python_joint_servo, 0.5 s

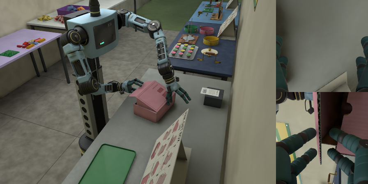R joints 29 13 -115 84 -77 -92 -65, 351 41 106, 94 30 19, 20 0 -98, 18, tips 19 -16 131, 19 19 131, -19 17 131, -19 -16 131. L joints 86 3 -123 58 74 -47 -109, 632 29 100, 46 0 -89, 89 0 46, 112, tips 18 66 131, 19 -67 131, -19 -66 131, -19 67 131. Torso joints 767. Base. Camera 1048 -997 919, -47 68 -57, 83 56 -3
right.servo_j([0.512, 0.232, -2.008, 1.466, -1.347, -1.610, -1.136])
right.gripper.move(0.018)
right.move_thumb(0.019, -0.016, 0.131)
right.move_index(0.019, 0.019, 0.131)
right.move_middle(-0.019, 0.017, 0.131)
right.move_ring(-0.019, -0.016, 0.131)
left.servo_j([1.502, 0.048, -2.141, 1.017, 1.300, -0.814, -1.897])
left.gripper.move(0.112)
left.move_thumb(0.018, 0.066, 0.131)
left.move_index(0.019, -0.067, 0.131)
left.move_middle(-0.019, -0.066, 0.131)
left.move_ring(-0.019, 0.067, 0.131)
torso.move(0.767)
base.move(0.000, 0.000, 0.000)

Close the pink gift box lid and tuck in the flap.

right.servo_j([0.521, 0.237, -2.000, 1.484, -1.336, -1.600, -1.148])
right.gripper.move(0.003)
right.move_thumb(0.019, -0.006, 0.131)
right.move_index(0.019, 0.012, 0.131)
right.move_middle(-0.019, 0.007, 0.131)
right.move_ring(-0.019, -0.007, 0.131)
left.servo_j([1.502, 0.048, -2.144, 1.019, 1.295, -0.812, -1.891])
left.move_index(0.019, -0.068, 0.131)
left.move_middle(-0.019, -0.067, 0.131)
left.move_ring(-0.019, 0.066, 0.131)
